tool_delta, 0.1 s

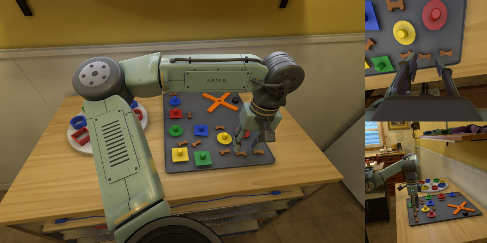R 199 417 309, 0 100 0, 100 0 -7, 44. Base. Head -7 45. Camera 1348, 0 71 70, 100 0 0

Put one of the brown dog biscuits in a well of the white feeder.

R500498514500500501500
